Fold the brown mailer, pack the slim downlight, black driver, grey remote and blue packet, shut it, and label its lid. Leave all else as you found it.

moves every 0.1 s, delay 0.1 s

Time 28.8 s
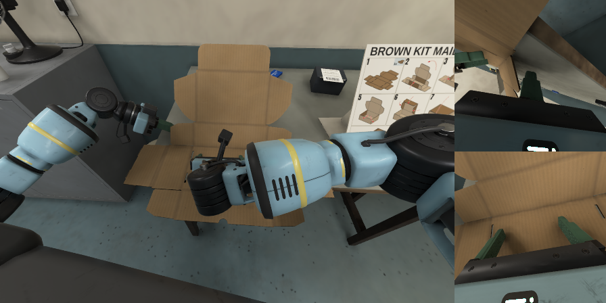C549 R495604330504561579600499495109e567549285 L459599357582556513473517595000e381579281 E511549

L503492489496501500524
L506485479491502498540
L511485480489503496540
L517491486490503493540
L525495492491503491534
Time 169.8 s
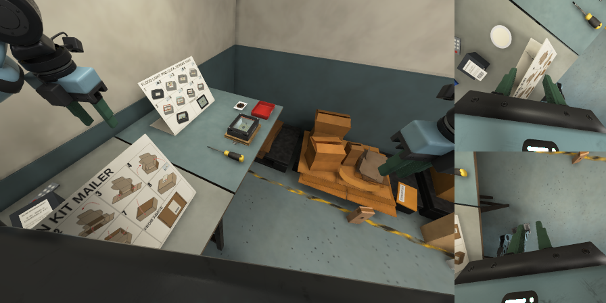C547 R586577303501598518599502487024e639552246 L423566332502599513599500486055e370551284 E508547

L500500499
hold
hold
L480505517501499500500e493492491
L459509533502498500500e489489485
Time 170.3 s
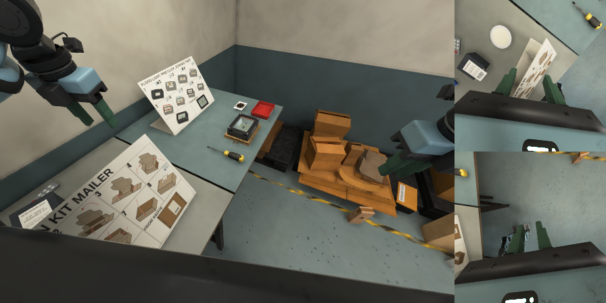C547 R586576303501598518599502487024e639552246 L420567335502599513599500486055e369550282 E508547

L450511540502498500500e492494489
L450512540502498500500
L452518540502497500500
L456525538503497500500
L463537533503498500500
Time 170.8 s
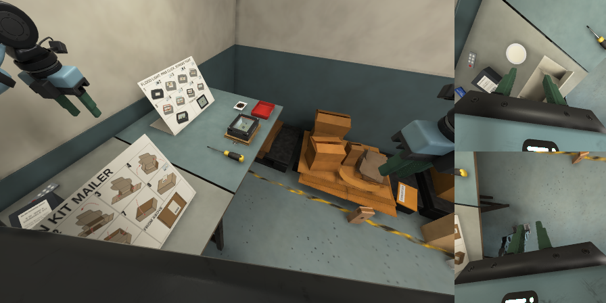C547 R586576303501598518599502487024e639552246 L395575356502599516600499491055e368550280 E508547

L471548526503498501500
L481557519503498501500
L489561514502498500500
L493563511502497500500
L494563510503497500500
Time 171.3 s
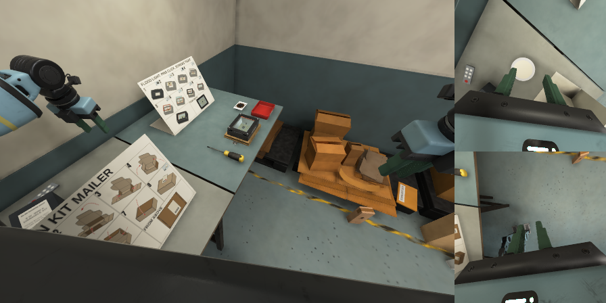C547 R586576303501598518599502487024e639552246 L385605366501598519600500495055e368559280 E508547

L495564509503498500500
L495564508503498500500
L496564508502498500500
L496559508502498500500e513520508
L497537505
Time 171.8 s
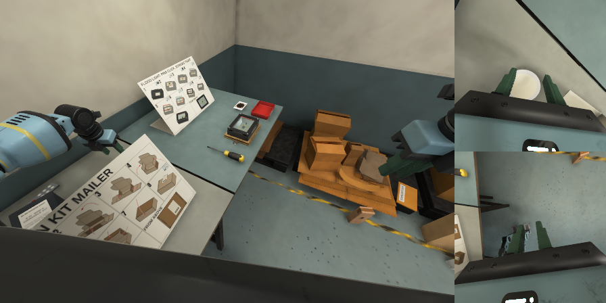C547 R586576303501598518599502487024e639552246 L383638371501597523600500499055e373571283 E508547

L499513502
hold
hold
hold
Le499495501
